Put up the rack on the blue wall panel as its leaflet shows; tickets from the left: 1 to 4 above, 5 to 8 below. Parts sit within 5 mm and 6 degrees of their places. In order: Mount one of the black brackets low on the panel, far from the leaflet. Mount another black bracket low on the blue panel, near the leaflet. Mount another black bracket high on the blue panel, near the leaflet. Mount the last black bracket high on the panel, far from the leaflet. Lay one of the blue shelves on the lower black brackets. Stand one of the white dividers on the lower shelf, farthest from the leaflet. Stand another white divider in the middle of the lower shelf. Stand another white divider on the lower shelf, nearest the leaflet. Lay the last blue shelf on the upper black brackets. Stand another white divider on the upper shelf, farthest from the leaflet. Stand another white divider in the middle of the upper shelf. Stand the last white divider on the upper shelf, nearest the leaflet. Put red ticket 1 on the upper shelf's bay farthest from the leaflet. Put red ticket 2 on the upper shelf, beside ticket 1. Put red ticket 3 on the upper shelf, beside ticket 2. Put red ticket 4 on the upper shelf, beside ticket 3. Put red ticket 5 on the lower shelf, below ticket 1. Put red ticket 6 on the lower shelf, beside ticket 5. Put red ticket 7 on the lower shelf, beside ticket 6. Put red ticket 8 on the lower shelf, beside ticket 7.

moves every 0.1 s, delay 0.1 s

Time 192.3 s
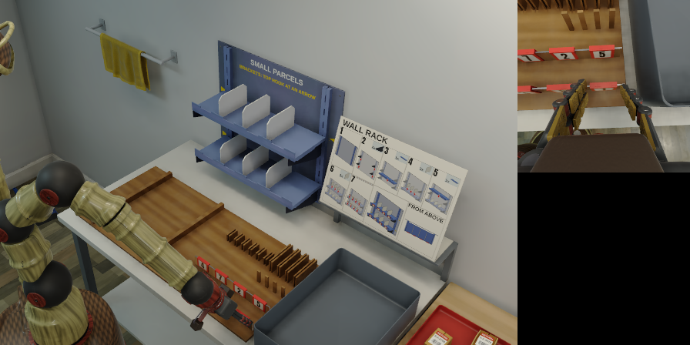C538 R488845528535585539575499434061e385721520

hold
hold
hold
hold
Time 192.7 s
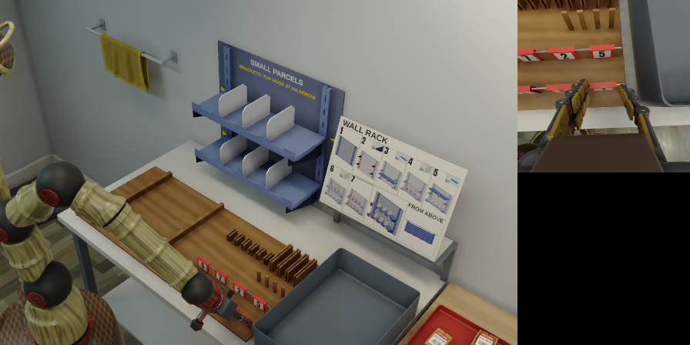C538 R488845528535585539575499434052e385721520

hold
hold
hold
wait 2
R499487501
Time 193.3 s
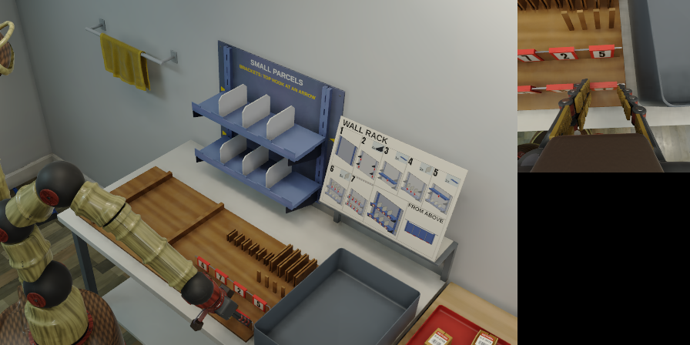C538 R488845528535585539575500434049e385721520

R499475501
R499464500
R498461502
R496461512
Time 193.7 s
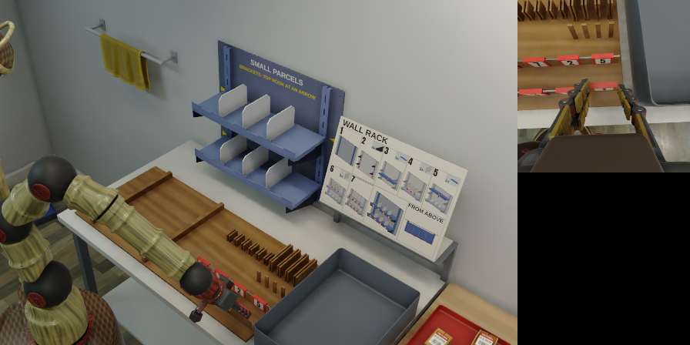C538 R487835528536585539575499434049e380718521

R493465523
R489471535
R486476544
R485480549
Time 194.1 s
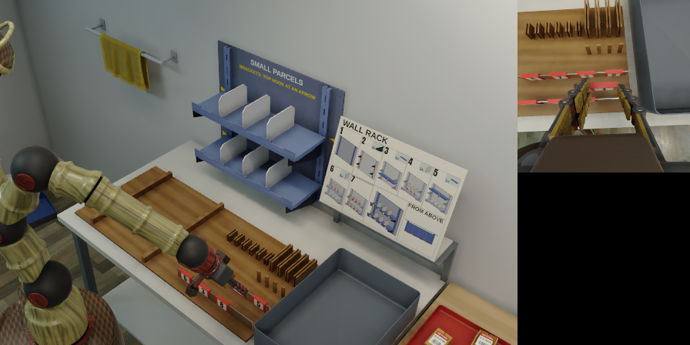C538 R484822539536585538574499433049e370713525

R485480549
R485480548
R485480548
R485480548
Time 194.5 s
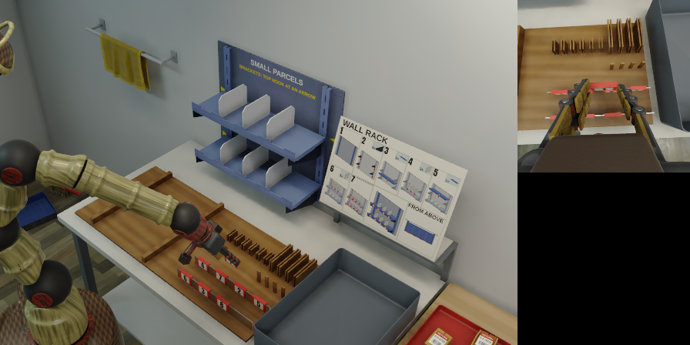C538 R478814560536585538574499433049e360711527

R485479548
R485480548
R485480548
R485480548
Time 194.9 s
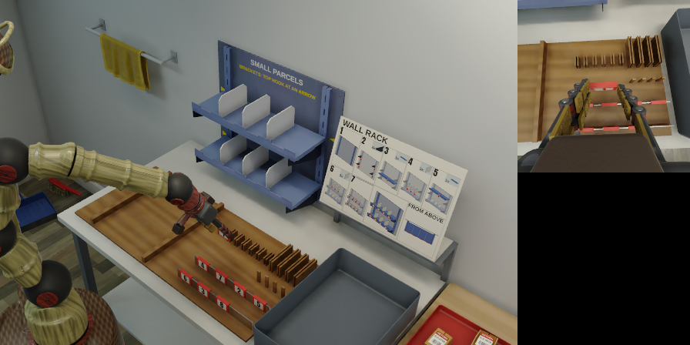C538 R472806581536585538574499433049e355709526

R485480548502499500500
R485481548
R485480548
R486479548
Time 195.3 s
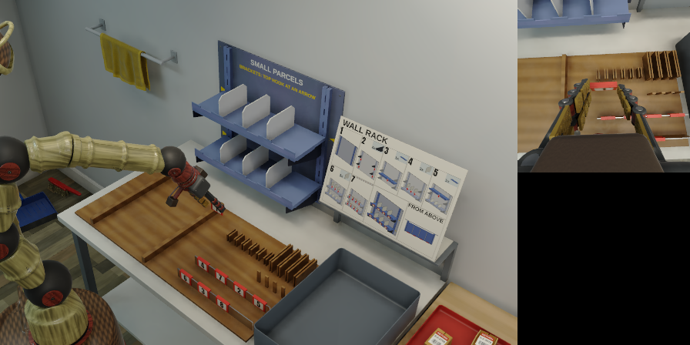C538 R466798601536585539575499433049e354708526

R485480548
R485480548
R485480547
R486480547
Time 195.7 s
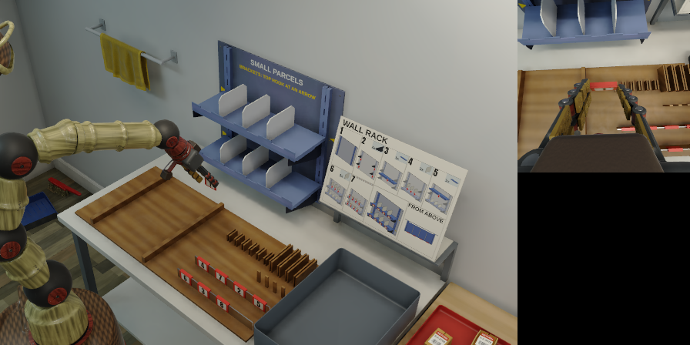C538 R460790622536585539575499433049e358707528

R486480548
R485480548
R485480547
R485479547
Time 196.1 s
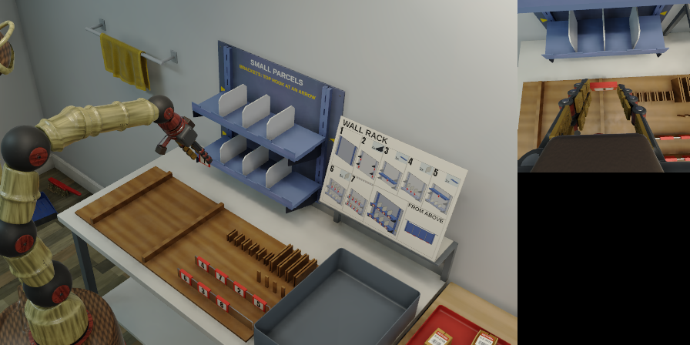C538 R454782643536585539575499433049e363706534

R485480547
R485479548
R485480547
R486480547
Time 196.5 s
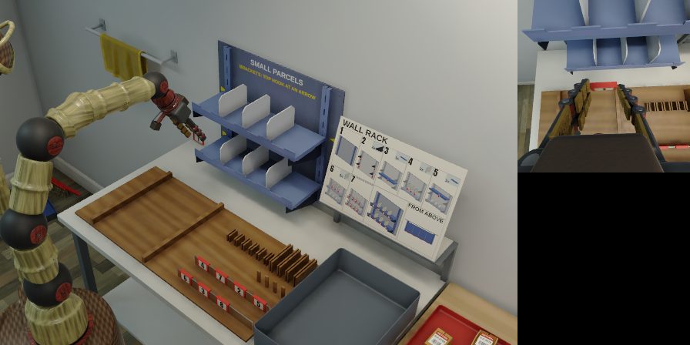C538 R448774663536585539575500433049e368707545

R487481546
R492484542
R499488537
R507492530
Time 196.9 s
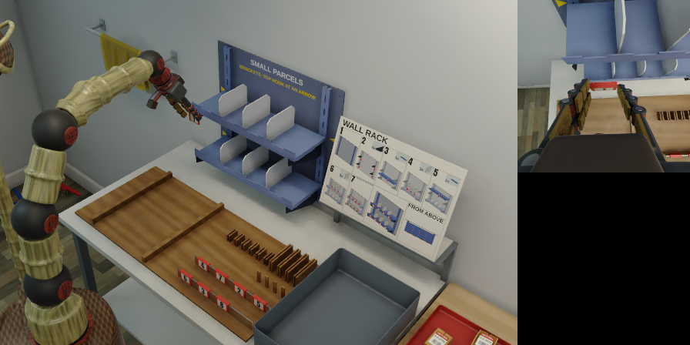C538 R444768683536585539575500433049e373710559

R512496525
R514498519
R513499515
R508498508501500499500
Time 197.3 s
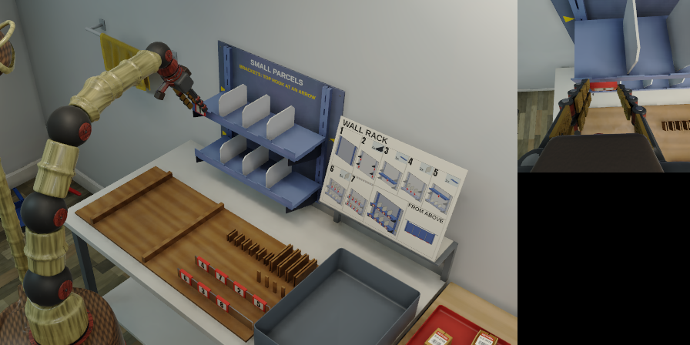C538 R449767693535585540575500434049e378714570

hold
hold
hold
hold
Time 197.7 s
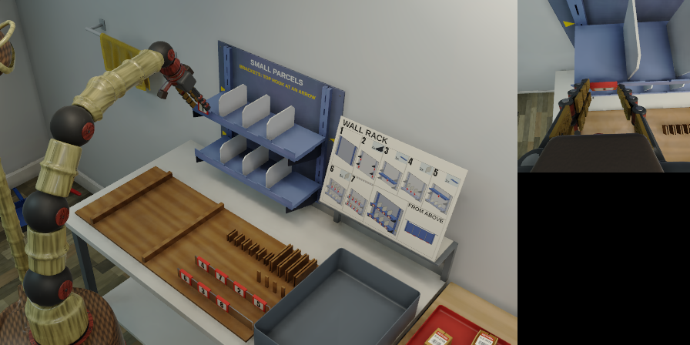C538 R450767695536584540575500434049e379715572

hold
R501499498
R501498497
hold
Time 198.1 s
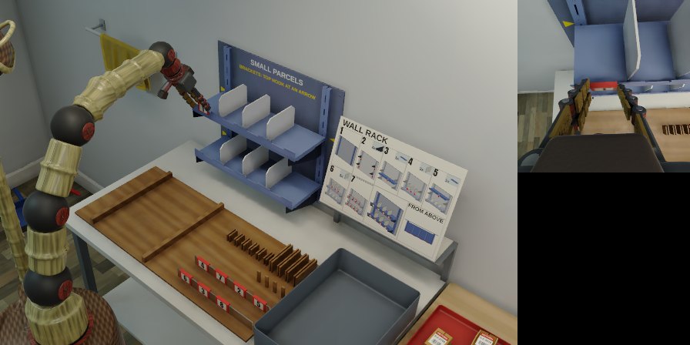C538 R451767695536584540575500434049e379715573

hold
hold
R501501501
R503503503
R503506502
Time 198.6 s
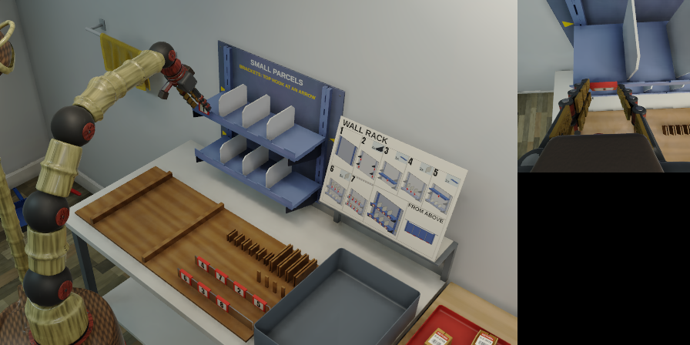C538 R451768695536584540575500434049e379716573

R501506500
R500507498
R499506498
hold
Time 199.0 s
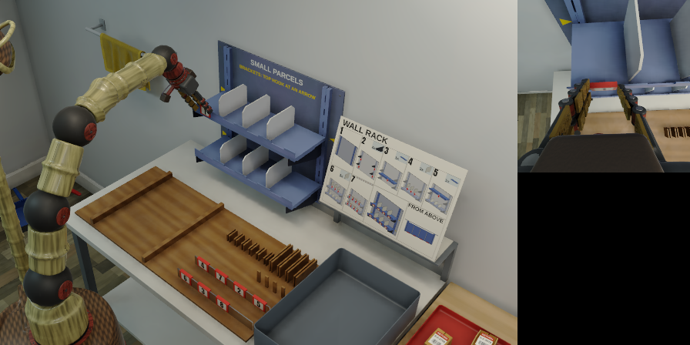C538 R452771696536584540575500434049e380716574

R499500499
hold
hold
R500499499500500500512
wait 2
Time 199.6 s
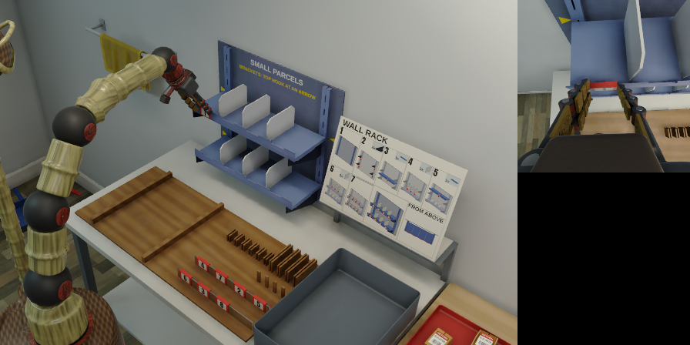C538 R452772696536584540575500434049e380716574

hold
hold
hold
hold
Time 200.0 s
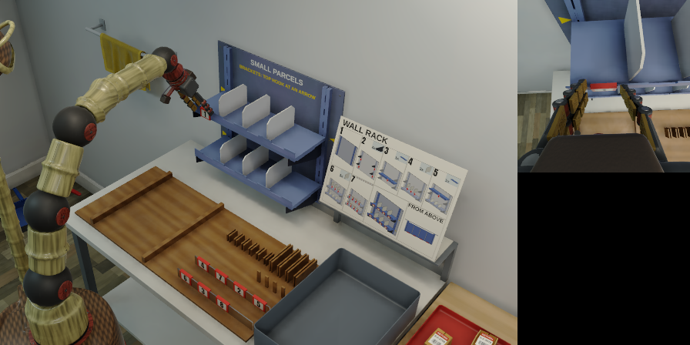C538 R452772696536584540575500434061e380717574

hold
R493492491
R487487482
R485486469
R490492460
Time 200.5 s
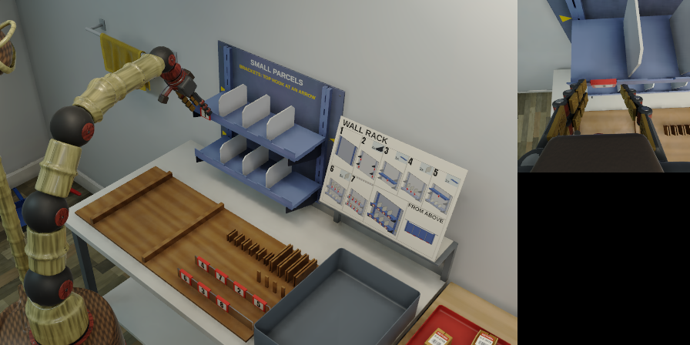C538 R450770693536584540575500434061e378714570

R501505454
R510516452
R514523452
R514522451
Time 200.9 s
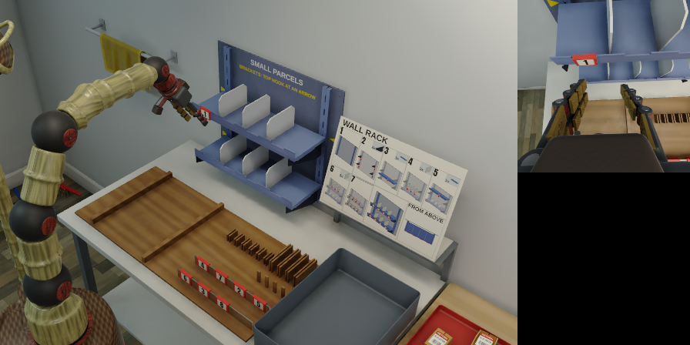C538 R449772675536584541575500434061e373709556

R513521451
R513520450
R514521451
R514522451
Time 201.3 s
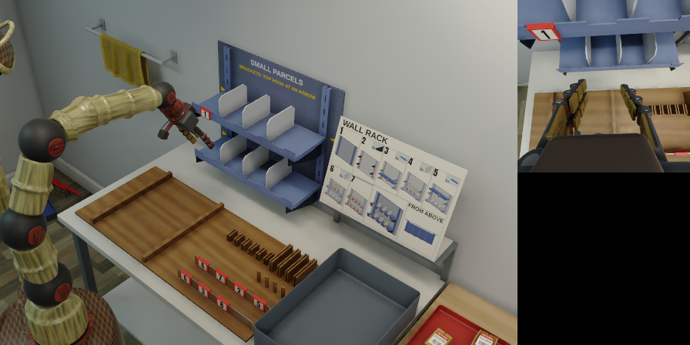C538 R455782655536584541575500434061e369707543

R514522451
R514521451
R514521451
R513522451
